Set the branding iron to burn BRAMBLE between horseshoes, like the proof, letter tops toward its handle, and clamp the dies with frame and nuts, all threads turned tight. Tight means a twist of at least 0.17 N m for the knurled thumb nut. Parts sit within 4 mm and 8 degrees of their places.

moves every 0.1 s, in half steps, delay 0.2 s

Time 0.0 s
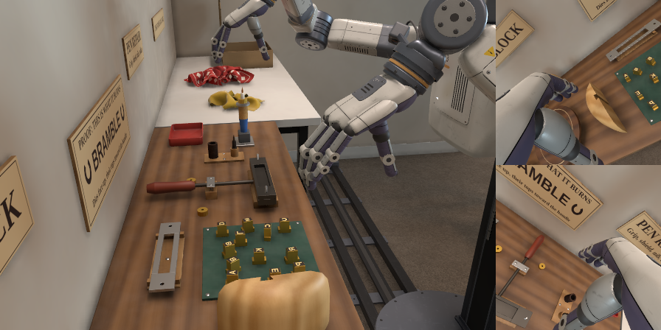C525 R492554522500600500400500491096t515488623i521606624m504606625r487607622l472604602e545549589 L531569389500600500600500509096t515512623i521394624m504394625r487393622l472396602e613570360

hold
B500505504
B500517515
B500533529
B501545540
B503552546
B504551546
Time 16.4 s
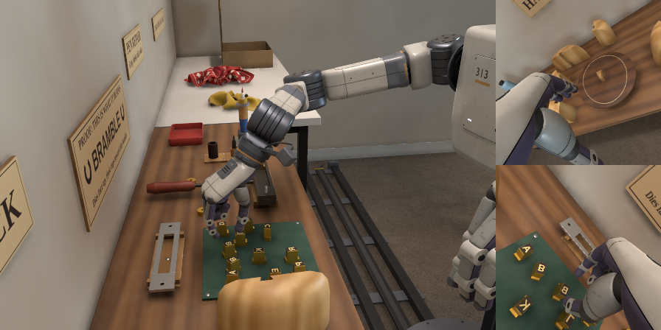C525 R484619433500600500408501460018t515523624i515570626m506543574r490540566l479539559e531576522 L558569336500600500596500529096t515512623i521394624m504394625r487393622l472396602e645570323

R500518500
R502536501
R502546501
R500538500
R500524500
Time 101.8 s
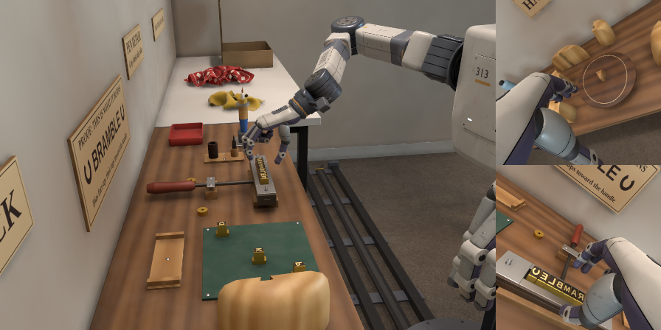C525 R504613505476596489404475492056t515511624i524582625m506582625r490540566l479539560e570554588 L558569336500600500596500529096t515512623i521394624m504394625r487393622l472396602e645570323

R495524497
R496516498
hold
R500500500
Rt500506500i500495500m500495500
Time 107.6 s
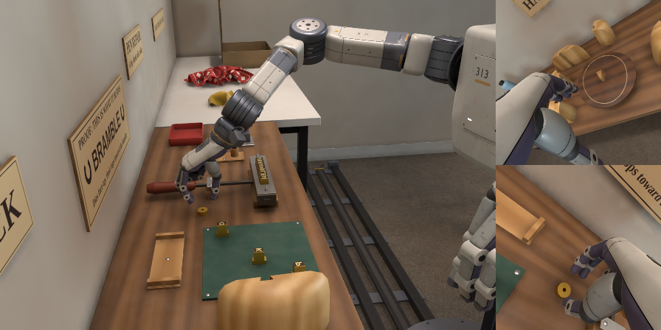C525 R467624477500600500400500491035t515522624i524572625m507572625r490540566l479539559e535550546 L558569335500600500596500529096t515512623i521394624m504394625r487393622l472396602e645570323

R502522501
R502532501
R500534500
R500530500
R500522500
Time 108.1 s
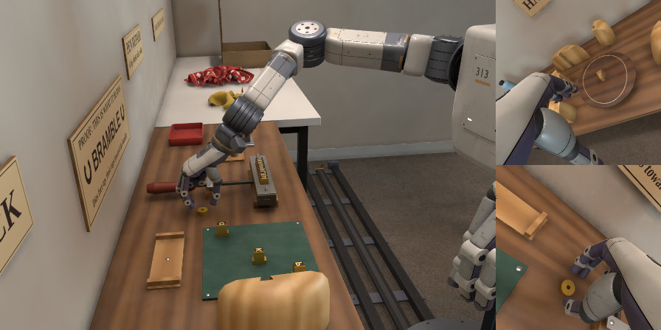C525 R467628477500600500400500491035t515522624i524572625m507572625r490540566l479539559e535551545 L558569335500600500596500529096t515512623i521394624m504394625r487393622l472396602e645570323

R500512500
R500506500
hold
Rt500505500i500495500m500496500
hold
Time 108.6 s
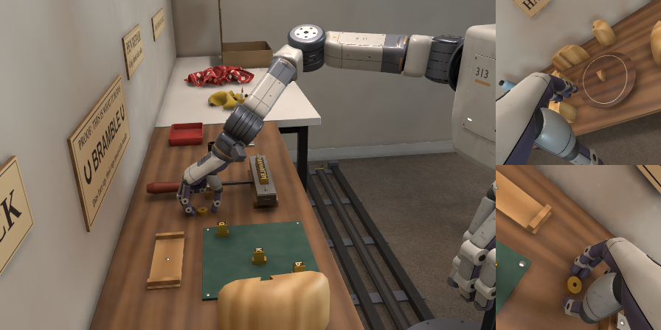C525 R467632477500600500400500491035t515522624i524572625m507572625r490540566l479539559e534554545 L558569336500600500596500529096t515512623i521394624m504394625r487393622l472396602e645570323

Rt500505500i500495500m500496500
Rt500504500i500495500m500495500
Rt500504500i500495500
Rt500504500i500495500m500495500
Rt500499500i500499500m500495500
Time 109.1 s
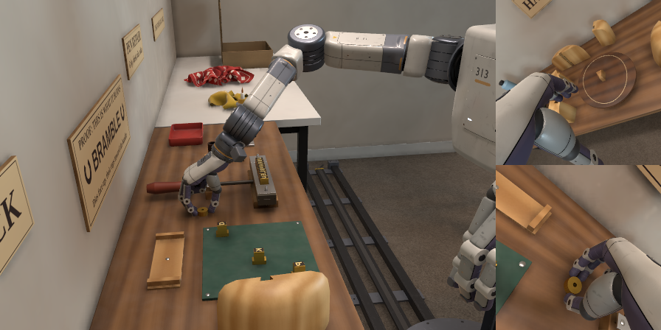C525 R467632477500600500400500491023t515528624i524565626m507566625r490540566l479539559e534554545 L558569336500600500596500529096t515512623i521394624m504394625r487393622l472396602e645570323

hold
Rt500504499i500497499m499500500
Rt501511498i499495499m499499499r500500499l500500499
R500498500r500500497l500500497
R500484500t501510498i499494499m500497499e502482501
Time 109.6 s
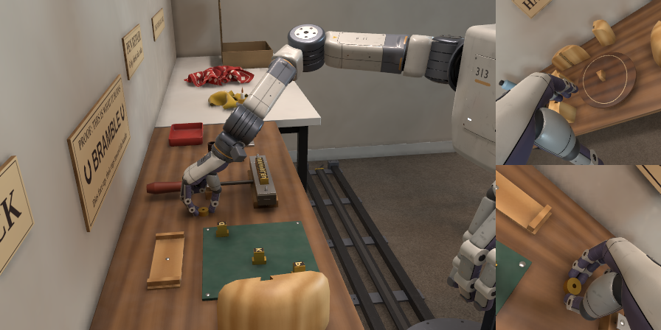C525 R467632477500600500400500491020t515528625i524563626m506563625r490540566l479539559e534554545 L558569336500600500596500529096t515512623i521394624m504394625r487393622l472396602e645570323

R500464500i499493498r500500497e503478504
R500440500r500500497l501501498e505468507
R504424502t501509497m500496498l501501498
R516418504r500500497l501501498
R538428505t502510497r500500497l500500498
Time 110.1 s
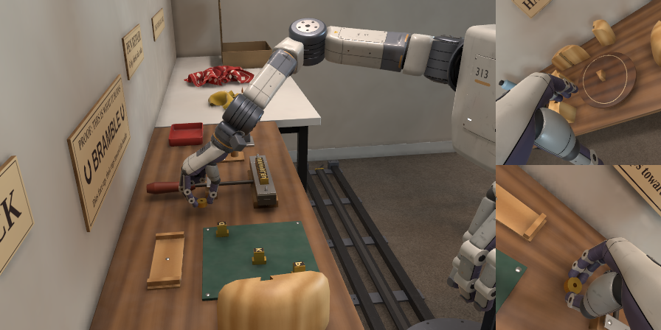C525 R467624477500600500400500491018t514530625i524563626m506563625r490540561l479540556e535550545 L558569335500600500596500529096t515512623i521394624m504394625r487393622l472396602e645570323

R566450511l500500498
R590472516r500501498l500500498
R603488518t502512497i499493498r500501498l500501498
R605496519t502513496i499492497m500496498
R601504517r499501499e526498542
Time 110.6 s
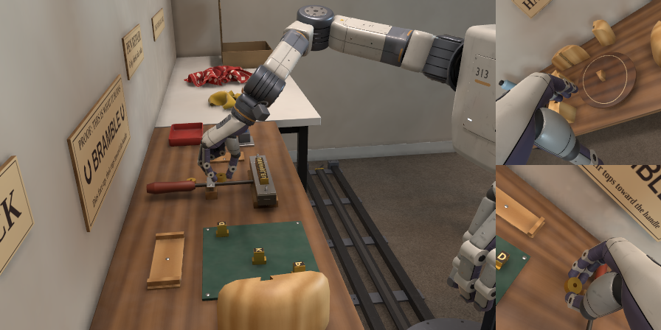C525 R481611479500600500400500491018t515530624i524562626m506562625r490540558l479540553e540543554 L558569335500600500596500529096t515512623i521394624m504394625r487393622l472396602e645570323

R592510517t502513497l500501499e522498531
R568518511r500502499
R543524508
R519518503
hold
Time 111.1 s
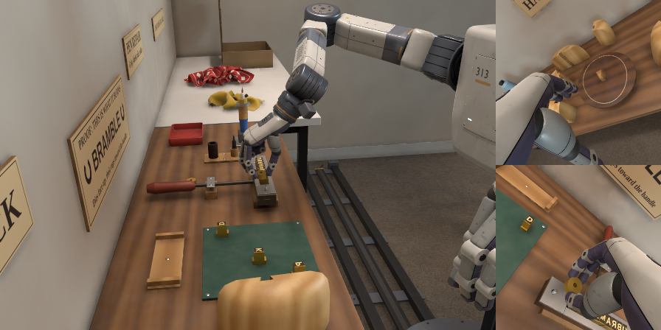C525 R503613483499600500400499491017t515530624i524562625m506562624r490542556l478542551e546542564 L559569336500600500596500529096t515512623i521394624m504394625r487393622l472396602e645570323

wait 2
R501500498
R501502494
R501504489
R500504487
R502504487
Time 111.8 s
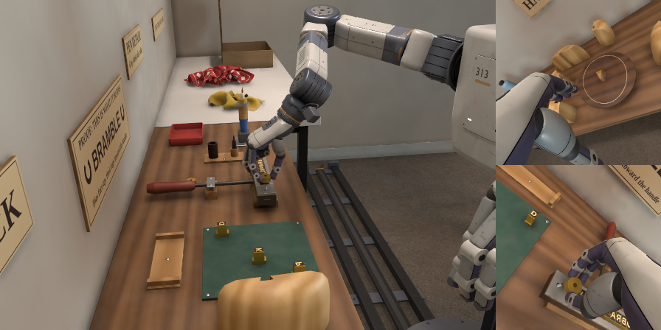C525 R504615483500600500400500491017t515530624i524562625m506562624r490543556l478542551e546543564 L558569336500600500596500529096t515512623i521394624m504394625r487393622l472396602e645570323

R500504491
R500504496500502500500
R499506497
R501506498
R500508500
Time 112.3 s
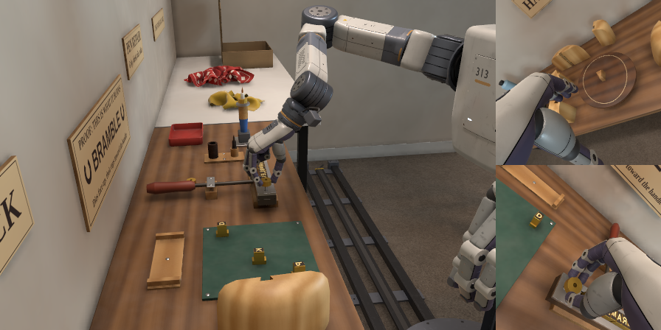C525 R505616480500600500400500491017t515530624i524562625m506562624r490543556l478542551e544544562 L558569336500600500596500529096t515512623i521394624m504394625r487393622l472396602e645570323

R500510500
R500512500
R500512500
hold
hold
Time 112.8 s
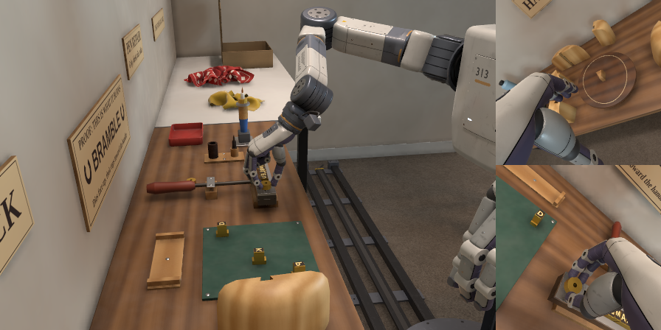C525 R505618480500600500400500492017t515530624i524562625m506562624r490543556l478542551e543545561 L558569336500600500596500529096t515512623i521394624m504394625r487393622l472396602e645570323

R500500500
hold
Rt503513496m500496499
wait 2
Ri498491498
R500500500500526500500t503514496
R500502500500574500500i498490497
R498502499500612500500
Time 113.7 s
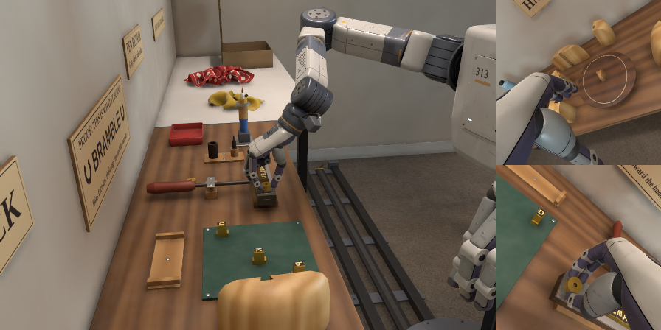C525 R505619480500600500400500493017t515530624i524562626m506562625r490543556l478542551e543545561 L558569336500600500596500529096t515512623i521394624m504394625r487393622l472396602e645570323

R498502499502626501500e451506393
R500502500502630501500e459506390
R500502500501630498500e471480392
R500502500501632498500e482468402
R500500500500632500500e488476416
